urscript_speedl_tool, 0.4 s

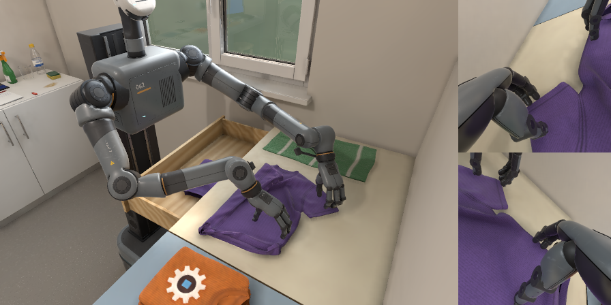R 122 745 669, 2 100 -1, 89 -2 -46, 90, tips 17 -6 124, 28 100 124, 6 100 124, -17 100 121. L 321 739 772, -1 100 0, -29 0 96, 41, tips 16 -18 124, 26 -76 125, 6 -76 125, -15 -76 121. Base. Camera 911, -1 57 82, 100 2 0

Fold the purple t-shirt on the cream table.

speedl(in_tool([0.000, -0.005, 0.022, 0.00, 0.00, 0.00]), a=5) # right
rq_move(17) # right
set_thumb([0.000, 0.000, 0.000]) # right
set_index([0.000, 0.000, 0.000]) # right
set_middle([0.000, 0.000, 0.000]) # right
set_ring([0.000, 0.000, 0.000]) # right
speedl(in_tool([0.002, -0.002, 0.026, -0.01, -0.02, 0.02]), a=5) # left
rq_move(145) # left
set_thumb([0.000, 0.000, 0.000]) # left
set_index([0.000, 0.000, 0.000]) # left
set_middle([0.000, 0.000, 0.000]) # left
set_ring([0.000, 0.000, 0.000]) # left
set_base([0.000, 0.000, 0.000])
